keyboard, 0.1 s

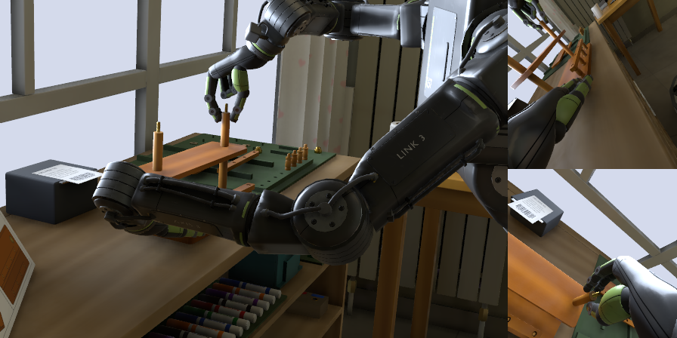R -34 302 1511, 0 100 1, -91 0 42, 9, tips 7 35 123, 24 59 124, 5 59 125, -10 43 56, -22 42 51. L -111 491 1200, 4 98 22, -24 22 -94, 30, tips 56 -104 74, 27 -144 97, 4 -153 102, -18 -145 98, -40 -123 85. Base. Camera 469, 2 26 97, 100 -6 0

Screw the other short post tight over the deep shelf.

R> z22 thumb 3 -5 1 index 0 3 1 middle 1 5 0 ring 0 -1 2 little 1 -2 2 L> x15
